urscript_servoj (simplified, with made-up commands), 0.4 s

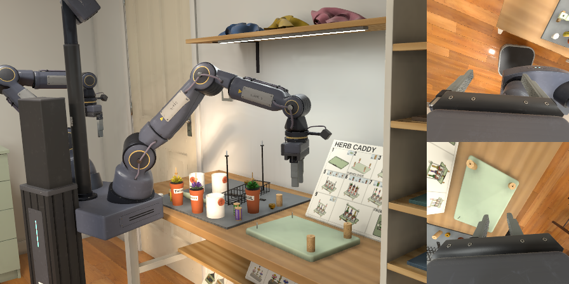R joints 43 30 -47 63 19 75 -7, 220 -710 208, 0 0 -100, -97 -24 0, 40. L joints -34 -27 -18 127 -27 87 22, 222 269 289, 0 0 -100, 0 -100 0, 110. Torso joints 506. Base. Camera -984 -1361 564, 77 62 -17, 62 -78 -4
right: servoj([0.7422, 0.5213, -0.8208, 1.1077, 0.3344, 1.3024, -0.1223])
right: rq_move(162)
left: servoj([-0.5980, -0.4744, -0.3095, 2.2104, -0.4728, 1.5161, 0.3865])
left: rq_move(0)
set_torso([0.506])
set_base([0.000, 0.000, 0.0000])

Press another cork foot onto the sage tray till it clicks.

right: servoj([0.3532, 0.3484, -0.8309, 1.4251, 0.1083, 1.1579, -0.0441])
left: servoj([-0.5983, -0.4755, -0.3084, 2.2064, -0.4710, 1.5209, 0.3855])
set_torso([0.504])
set_base([0.000, 0.000, -0.0004])
